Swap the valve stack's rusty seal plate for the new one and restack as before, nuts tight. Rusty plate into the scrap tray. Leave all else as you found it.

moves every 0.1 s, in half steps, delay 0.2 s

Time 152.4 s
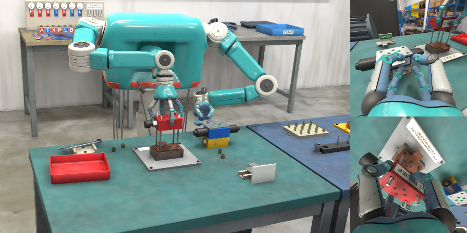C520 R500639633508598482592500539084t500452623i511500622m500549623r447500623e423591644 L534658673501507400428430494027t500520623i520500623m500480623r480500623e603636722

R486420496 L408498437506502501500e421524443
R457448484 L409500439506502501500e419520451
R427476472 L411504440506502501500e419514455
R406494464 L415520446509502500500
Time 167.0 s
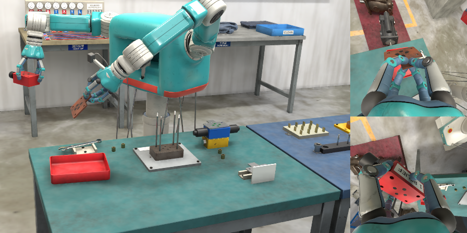C520 R365624683489598484584500446083t500451623i511500623m500548623r447500623e353582762 L438610587429568519450433555002t500509621i509500622m500493622r494500622e527541616

Ri462503467m505445474r549504484 L504532511t501477482i460499451m503538457r537498458e510528483
Ri462503466m505445473r549504483 L505562513t501477483i460499452m503538457r537498459e517552473
R500496504i462503467m505445474r549504484 L500588518500502500500t501477483i460499452m503538457r537498459e514570467
R503492508i462503467m505445474r549504484 L504596524t501477483i460499451m503538457r537498459e511578468
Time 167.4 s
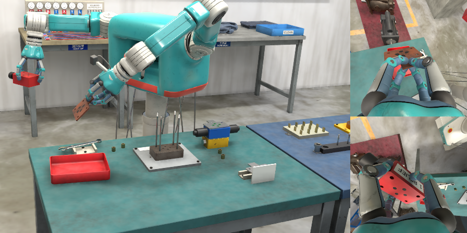C520 R365624682489598484584501446083t500451623i511500623m500548623r447500623e353582761 L437616587429568519450433555002t500509621i509500622m500493622r494500622e529547613

R503490504i462503466m505445474r549504484 L510598520t502477483i459499451m503538457r537498459e508574473
R504494497i462503466m505445474r549504484 L512590517t502477483i460499451m503538457r537498459e500562480
Ri462503466m505445474r549504484 L507570514t502477483i460499451m503538457r537498459e493548486
R502494501i462503466m505445474r549504484 L504542511t502477483i460499451m503538457r537498459
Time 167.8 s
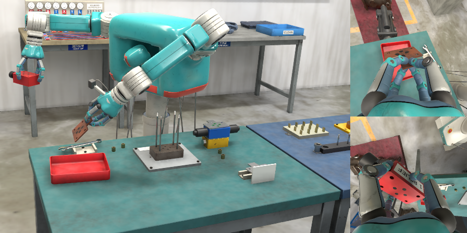C520 R365624683489598484584500446083t500451623i511500623m500548623r447500623e353582762 L438637591429568519451433556002t500509621i509500622m500493622r494500622e530562607

Ri462503466m505445474r549504484 L504514506t502477483i460499451m503538457r537498459
Ri462503466m505445474r549504484 Lt502477483i460499451m503538457r537498459
Ri462503466m505445474r549504484 Lt502477483i460499451m503538457r537498459
Ri462503466m505445474r549505484 L502496501t502477483i460499451m503538457r537498459
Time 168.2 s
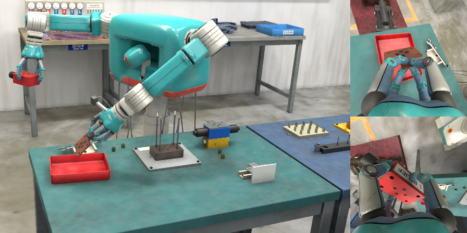C520 R365624683489598484584500446083t500451623i511500623m500548623r447500623e354582762 L439645593429568519451433556002t500509621i509500622m500493622r494500622e530565606

Ri462503466m505445474r549505484 Lt502477483i460499451m503538457r537498459
Ri462503466m505445474r549505484 Lt502477483i460499451m503538457r537498459
Ri462503466m505445474r549505484 L504496502t502477483i460499451m503538457r537498459
Ri462503466m505445474r549505484 Lt502477483i460499451m503538457r537498459
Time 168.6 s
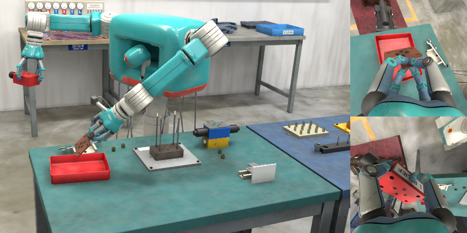C520 R365624683489598484584500446083t500451623i511500623m500548623r447500623e354582762 L439645593429568519451433555002t500509621i509500622m500493622r494500622e530565606

Ri462503466m505445474r549505484 Lt502477483i460499451m503538457r537498459
Ri462503466m505445474r549505484 Lt502477483i460499450m503538457r537498459
Ri462503466m505445474r549505484 Lt502477483i460499450m503538457r537498459
Ri462503466m505445474r549505484 L498496499t502477483i460499451m503538457r537498459
Ri462503466m505445474r549505484 L479504497497502501500t502477483i460499451m503538457r537498459
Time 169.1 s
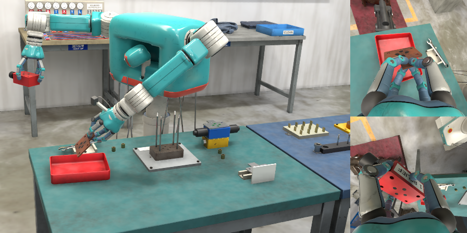C520 R365624683489598484584500446083t500451623i511500623m500548623r447500623e354582762 L439645593429568519451433555002t500509621i509500622m500493622r494500622e530565606

Ri462503466m505445474r549505484 L458516496495502502500t502477484i460499451m503538457r537498460
Ri462503466m505445474r549505484 L441526494495502502500t502477483i460499450m503538456r537498459
Ri462503466m505445474r549505484 L435530493496502500500t502477483i460499450m503538457r537498459
Ri462503466m505445474r549505484 L449530496496502500500t502477483i460499450m503538457r537498459
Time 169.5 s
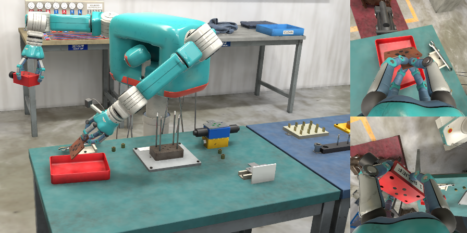C520 R365624683489598484584500446083t500451623i511500623m500548623r447500623e354582762 L431649591429568518452434558002t500509621i509500622m500493622r494500622e522570606

Ri462503465m505445473r549505484 L470530499t502477484i460498451m503538457r537498460
Ri462503465m505445473r549505484 L489532499497500501500t502477484i460498451m503538457r537498460
Rt500537489i462503466m505446474r549505484 L497534501t502477483i460498450m503538456r537498459
Ri462503465m506446474r548505484 L501534503t502477483i460499450m503538457r537498460
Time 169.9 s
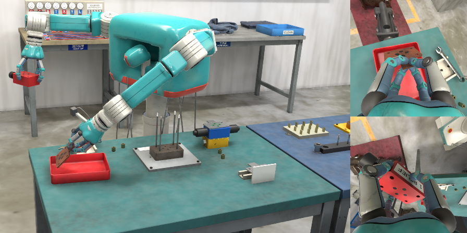C520 R365624683489598484584500446083t500451623i511500623m500548623r447500623e354582762 L423657590430569518452435559002t500509621i509500622m500493622r494500622e514578607

Ri462503465m506445473r548505484 L504532502500502500500t501482488i464498465m503532470r531498472
Ri462503465m505445473r548505484 L508520502502504496500t500494497i485499491m502513492r512499493
Ri462503465m506445473r548505484 L514508504501506494500t500501500i501500500m500499500r499500500
Ri462503466m506445474r548505485 L514506504495508491500t500502500i502500500m500498500r498500500
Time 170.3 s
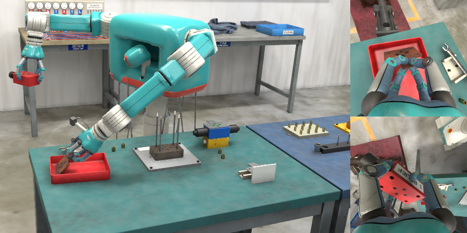C520 R365624683489598484584500446083t500451623i511500623m500548623r446500623e354582762 L423664590431569519452436560003t500509622i509500622m500493622r493500622e512584607

Ri462503466m506445474r548505485 L511510505489510490500t500500499i501500500m500501500r501500500
Ri462503466m506445474r548505485 L506514505487510490500t500501500i501500500m500500499r501500499
Ri462503465m506445473r548505485 L506518507485508490500t500503500i503500500m500498499r498500499
Ri462503465m506445473r548505485 L504518506485506495500t500515501i514500500m500485499r485500499
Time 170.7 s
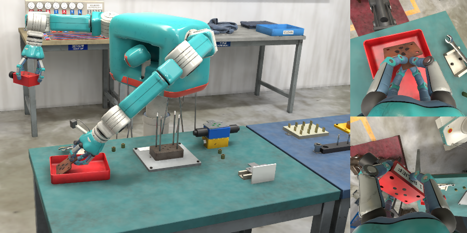C520 R365624683489598484584500446083t500451623i511500623m500548623r446500623e354582762 L425667591437575519452443566008t500511622i512500623m500490623r490500624e510582607

Ri462503466m506445474r548505485 L504518506486506498500t500509501i506500500m500493499r491500499
Ri462503466m506446474r548505485 L497510505490504498500t500514501i512500500m500484499r484500499
Ri462503465m506445473r548505485 L494500504495502497500t500505500i505500500
Ri462503465m506445473r548505485 L490492502496500498500t500511500i511500500m500481498r487500500
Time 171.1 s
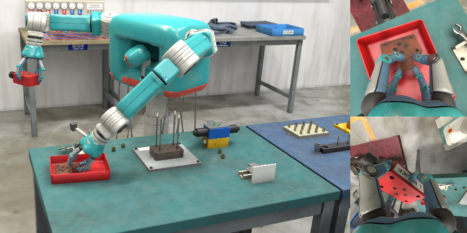C520 R365624683489598484584500446084t500451623i511500623m500548623r446500623e354582762 L425672592440579514453451573030t500522623i521500623m500479622r479500623e508582608

Ri462503465m506445473r548505485 L493490501t500516500i517500500m500475498r484500501
Ri462503465m506446473r548505485 L497488501t500514500m500477497
Ri462503465m506446474r548505485 L501484503m500482498e495484502
Ri462503465m506446474r548505485 L502468501m500489499
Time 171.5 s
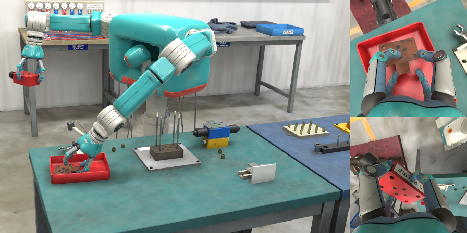C520 R365624683489598484584500446083t500451623i511500623m500548623r446500623e354582762 L423670592441579513453452574069t500538623i536500623m500456621r463500623e506581609

Ri462503465m506446474r548505485 L502448501t500496500i495500500m500502502r505500500
Ri462503465m506446474r548505485 L502420501t500488500i488500500m500514503r512500500
Ri462503465m506446474r548505485 L502404501m500516503r512500500
Ri462503465m506446474r548505485 L502410501t500488500i489500500m500514502r511500500
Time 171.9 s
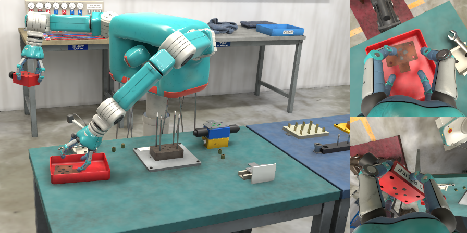C520 R365624683489598484584500446083t500451623i511500623m500548622r446500623e353582762 L423660592441579513453452574073t500537623i536500623m500451621r464500623e506572609

R501494503i462503465m506446474r548505485 L504430502t500496500i495500500m500512501r505500500
Ri462503465m506446474r548505485 L502460501t500496500i496500500m500512500r504500500
Ri462503465m506446474r548505485 Lm500512500
Ri461503465m506446474r548505485 Lt500493497i489500496m500508497r511500496
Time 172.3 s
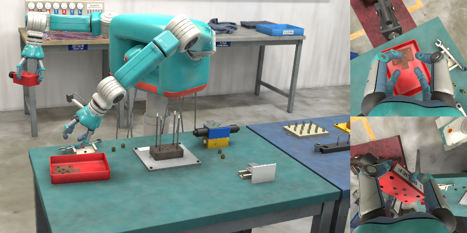C520 R365624683489598484584500446083t500451623i511500623m500548622r446500623e353582762 L424646592441579513453452574047t500527623i526500623m500467623r474500623e509561611

Ri461503465m506446474r548505486 Lt500499500i499500500m500502500r501500500
Ri461503465m506446474r548505486 Lt500497499i494500498m500506498r506500498 B500500501
Ri462503465m506446474r548505486 Lt500503502i504500502m500500502r495500502 B500500505
Ri462503465m506446474r548505486 Lt500502501m500501501 B499500514
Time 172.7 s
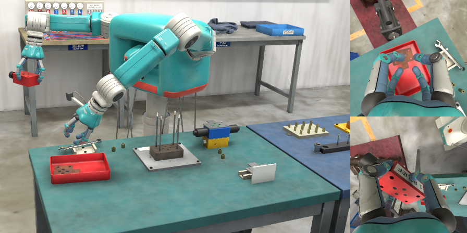C520 R365624683489598484584500446083t500451623i511500623m500548622r446500623e353583762 L424646592441579513453452574036t500523622i521500622m500474622r479500622e509561611

Ri462503465m506446474r548505486 Lr496500501 B498500524
R506492501i462503465m506446474r548505486 L506494501 B497501533
Ri462503465m506446474r548506486 B496502541
Ri461503465m506446474r548506486 Li501500500 B495503550
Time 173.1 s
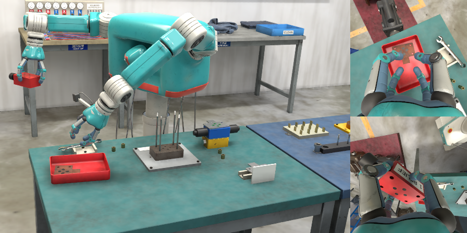C520 R369624676490598483588500452083t500451623i511500623m500548622r446500623e352582754 L433646589440579509448452571037t500525623i524500623m500475623r475500623e517561614

Ri461503465m506446474r548506486 L502498501500498500500 B495505558
Ri461503465m506446474r548506486 L504498502 B495507566
R503494499i461503465m506446474r548506486 B494509572
Ri461503465m506446474r548506486 B493511579
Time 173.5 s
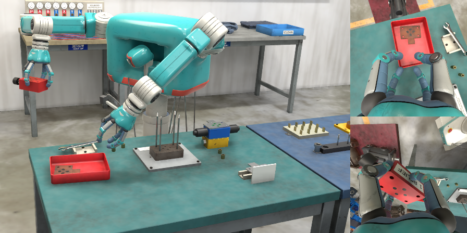C520 R380624661493598482594500466083t500451623i511500623m500548622r446500623e351583735 L457646586439579499437452561037t500525623i525500623m500475623r475500623e536561623

Ri461503465m506446474r548506486 L502496501 B493514585
R502494501i461503465m506446474r547506486 B494516591
Rt500537490i461503465m506446474r547506486 L503498499 B494519591
Ri461503465m506446474r547506486 B494522589
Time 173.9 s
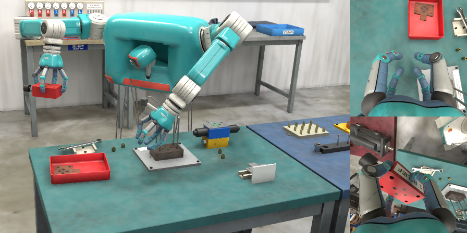C520 R399624643497598481599500487083t500451623i511500623m500548623r446500623e354583709 L491646586441579486425452546037t500525623i525500623m500475623r475500623e559561639

Ri461503465m506446474r547506486 B494525586
Ri461503464m506446473r547506485 B494528582
R502494501i461503464m506446473r547506485 B494531576
Ri461503465m506446474r547506486 B494534569
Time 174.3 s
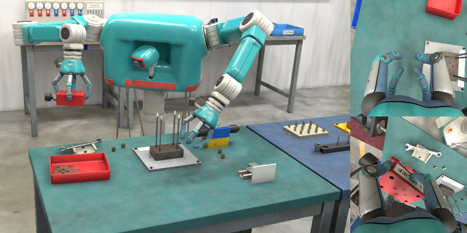C520 R423624626502598481599500511084t500451623i511500623m500548622r446500623e364583680 L526646593446579472416452527037t500525623i525500623m500475623r475500623e580561661

Ri461503464m506446474r547506485 B494536561
Ri461503464m506446474r547506485 B494539552
Ri461503464m506446474r547506486 B495541544
R499494502i461503465m506446474r547506486 L500498500 B495543535
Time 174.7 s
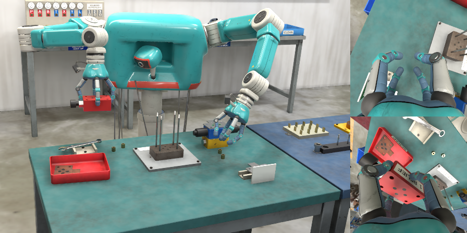C520 R444624618505598481596500529083t500451623i511500623m500548622r446500623e376583659 L551646603452579463413452512037t500525623i525500623m500475623r475500623e591561680

Ri461503465m506446474r547506486 B496545519
R493494501i461503464m506446474r547506486 L494496499 B496547510
Ri461503464m506446474r547506486
Ri461503464m506446474r547506486 L498496504
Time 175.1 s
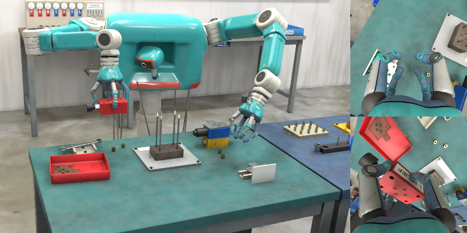C520 R454625614507598482593500538083t500451623i511500623m500548622r446500623e383583650 L562646609455580459412452504037t500525623i525500623m500475623r475500623e596561689

Ri461503464m506446474r547506486
R498494504i461503464m506446474r547506486
Ri461503464m506446474r547506486
Ri461503464m506446474r547506486
